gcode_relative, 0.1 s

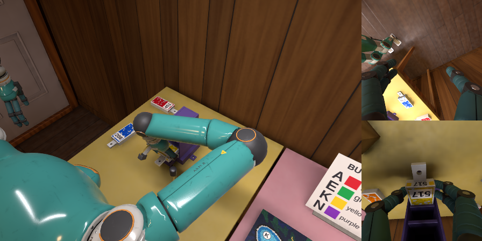R 433 -83 85, 32 -4 -95, 17 99 1, 50, tips 0 -36 145, 12 31 147, -12 31 146. L 281 459 170, 3 -4 -100, 68 73 -1, 102, tips 0 60 146, 12 -59 147, -12 -59 147. Base. Camera -21 -403 832, 61 34 -72, 49 -87 0

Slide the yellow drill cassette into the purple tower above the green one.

T1 G91 G1 X0.0 Y0.0 Z0.0 A0.0 B0.0 C0.0 S34.8
T1 M100 (thumb) 0.0 -6.5 3.8
T1 M100 (index) 0.0 5.9 2.0
T1 M100 (middle) 0.0 4.9 2.1
T2 G91 G1 X0.0 Y0.0 Z0.0 A0.0 B0.0 C0.0 S102.5
